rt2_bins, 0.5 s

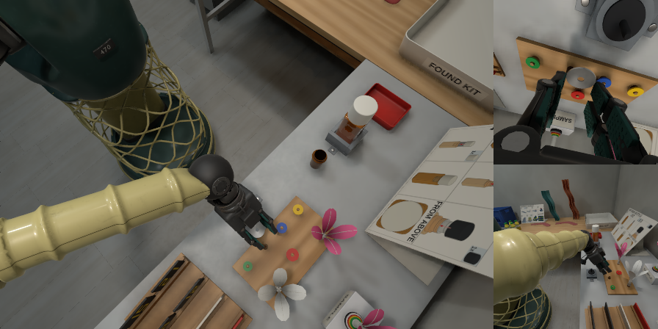R 809 -69 88, 53 0 -85, 1 100 1, 37. Camera 860 -122 784, -26 22 -94, 74 67 -5

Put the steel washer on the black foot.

0 82 145 130 127 128 128 178
